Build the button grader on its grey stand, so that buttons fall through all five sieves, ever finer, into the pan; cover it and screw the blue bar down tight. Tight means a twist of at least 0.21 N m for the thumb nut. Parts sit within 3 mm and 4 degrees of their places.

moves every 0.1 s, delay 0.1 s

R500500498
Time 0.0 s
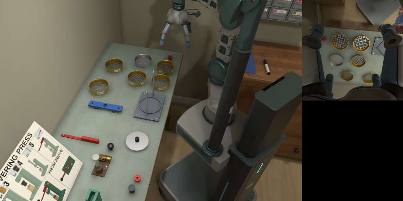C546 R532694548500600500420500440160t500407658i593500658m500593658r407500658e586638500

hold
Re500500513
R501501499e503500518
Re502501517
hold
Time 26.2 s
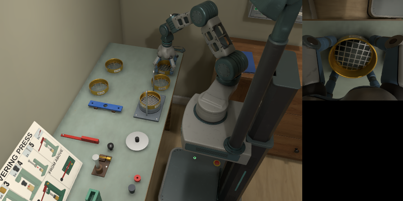C546 R522762570500600500415500447108t500437658i562500657m500564658r437500658e559651528

Rt500513499i485500499m500487499r513500499
Rt500517498i476500497m500477498r522500498
R500497500t500516498i475500497m500476497r524500497
R500486499e506496494
R499472496t500514499i477500497m500477498r522500498e510491488
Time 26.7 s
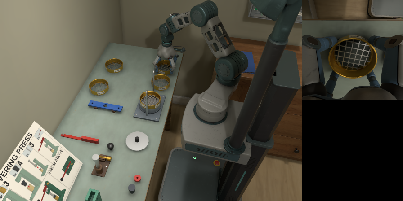C546 R522760570500600500415500447103t500440657i561500657m500563658r438500658e560650527

R497459488i478500497m500479498r521500498e511483482
R494454479t500513498m500480498r520500498
R491455470t500513499i479500498
R489457465
R489459462
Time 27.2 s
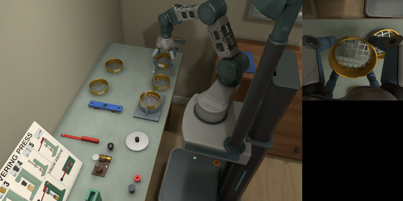C546 R519739560500600501415500447104t500440657i561500657m500563658r438500658e565642517

R489460461
R489461461
R488461460
R487463459
R487464458
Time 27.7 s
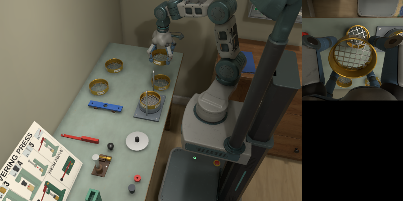C546 R513718539500600501415500448104t500440657i561500657m500563658r438500658e572633503

R487467456
R486471453
R485477450
R484484449
R484493447i480501498r519501498
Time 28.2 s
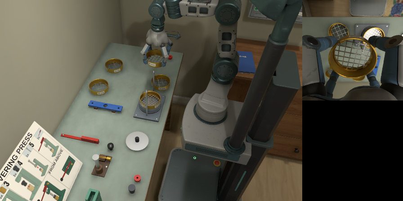C546 R505702512500600501415500448104t500440657i561500657m500563658r438500658e576629496

R484503448e489502494
R487520456
R491536467
R494548483t500512499i480501498r519501498
R497554495i480501498r519501498
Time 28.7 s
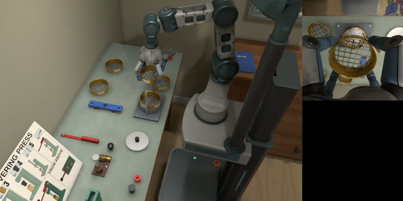C546 R500712492500600501415501447104t500440657i561500657m500563658r438500658e571630493

R500555499i480501498r519501498
R501553500i480501498r519501498
R500545500i480501498r519501498e482510498
R500533501i480501498r519501498e486510498
R501518501i480502498r519502498
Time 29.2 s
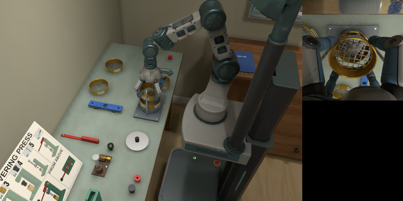C546 R499740492500600500415500447104t500440657i561500657m500563658r438500658e559635493

Ri480502498r519502498
Ri480502498r519502498
Ri480502498m499481498r519502498
R500500500i480502497m499481498r519502498
R500505500i480502497m499481498r519502498
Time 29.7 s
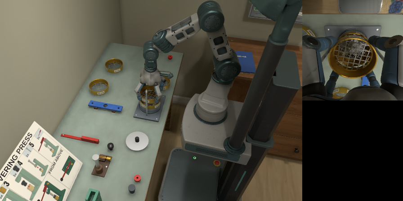C546 R500742492500600500415500447104t500440657i561500657m500563658r438500658e559635492

R500509500i480502498r519502498
R500510500i480502498m499481498r519502498
R500508499i480502498r519502498
R500506499i480502498m499481499r519502498
R500504500i480502498m499481499r519502498
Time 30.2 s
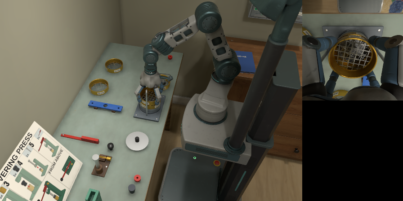C546 R499746492500600500415500447104t500440657i561500657m500563658r438500658e556636493

R500502500i480502498m499481499r519502498
Ri480502498m499481498r519502498
Ri480502498m499481498r519502498
Ri480502498m499481498r519502498
Rt500509499i485502499m499486499r514502499
Rt500503500i495501500m500495500r505501500
R500499500t500499500i501500500m500501500r499500500
Rt500497500i503500500m500503500r497500500
R500497500t500495500i505500500m500505500r495500500
R500487500t500482500i517500500m500517500r483500500
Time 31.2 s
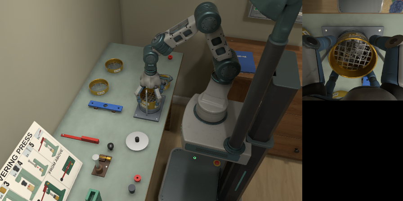C546 R499746492500600500415500447111t500437657i564500657m500567658r434500658e556636493

R500475500t500478500i523500500m500522500r478500500
R500461500t500483500m500516500r483500500
R499451501r492500499
R496448506t500497500i503500500m500501500
R491452513
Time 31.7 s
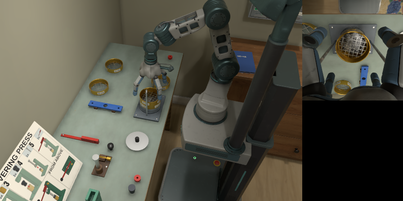C546 R499728492499600500415499447154t500414657i586500658m500587658r414500658e564632493

R482467526
R473485538
R469502544
R469512544e465515515
R469516544
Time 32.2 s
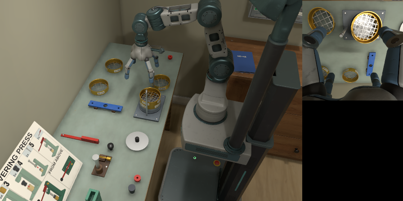C546 R487718509500600499415500447154t500413657i587500658m500586658r414500657e558633498

R470517544
R468518544
R469517544
R469516544
R469517544
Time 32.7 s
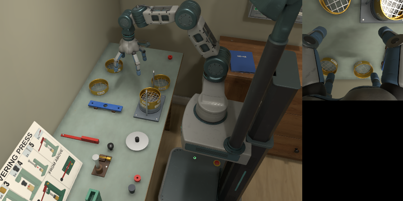C546 R471726533501600499415500447154t500413657i587500658m500586658r414500657e539642509

R468517544
R469517544e465532524
R469517544
R469518544
R468520543
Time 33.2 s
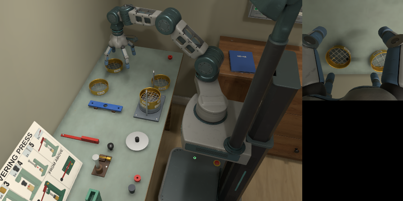C546 R455735556501600499415500447154t500413657i587500658m500586658r414500657e519657522

R470523540
R478525531
R485526520
R492517510
hold
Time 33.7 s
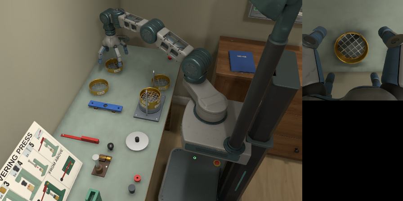C546 R443747572500600499415500447154t500413657i587500658m500586658r414500657e502676531

hold
hold
R500514500t500506500i495500500m500495500r506500500
R500528500t500512500i489500500m500489500r512500500
R500531500t500512500i489500500m500489500r512500500
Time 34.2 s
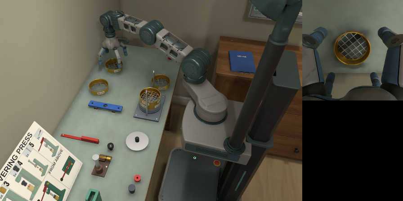C546 R443753573500600500415500447142t500420658i581500658m500581658r419500658e501679531

R500524500t500512500i489500500m500490500r512500500
R500517500t500512500i489500500m500490500r512500500e501510501
R500512500t500512500i489500500m500490500r512500500e499510502
R500506500t500510500i489500500m500490500r511500500
R500502500t500505500i491500500m500490500r505500500
